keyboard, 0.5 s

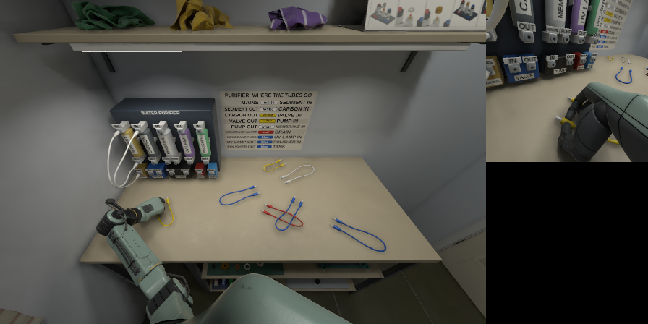R -451 757 466, -30 88 36, 76 0 65, 0, tips 23 43 128, 25 67 131, 8 54 75, -14 52 67. Base. Head -63 43. Camera 758, 0 68 73, 100 0 0

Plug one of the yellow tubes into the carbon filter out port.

> r3
